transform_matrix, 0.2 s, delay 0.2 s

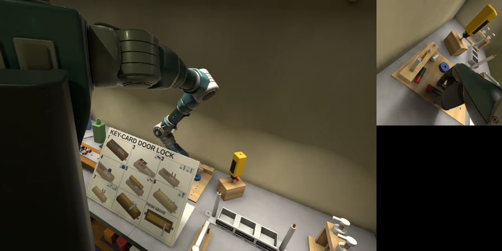R 344 -436 35, 0 -1 -100, -73 -68 1, 11, tips 15 28 125, 15 65 125, 6 44 74, -10 40 66, -22 39 60. Base. Camera -345 -104 637, 81 -41 -42, -40 -91 11
matrix: 0.679 -0.734 -0.004 0.344 -0.734 -0.679 -0.012 -0.436 0.007 0.011 -1.000 0.035; gripper: 0.011; thumb: 0.015 0.028 0.125; index: 0.015 0.065 0.125; middle: 0.006 0.044 0.074; ring: -0.010 0.040 0.066; little: -0.022 0.039 0.060
base: 0.000 0.000 0.000

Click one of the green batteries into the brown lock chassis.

matrix: 0.679 -0.735 -0.003 0.345 -0.734 -0.679 -0.012 -0.436 0.007 0.010 -1.000 0.028; index: 0.015 0.066 0.126; middle: 0.006 0.043 0.074; little: -0.021 0.039 0.060
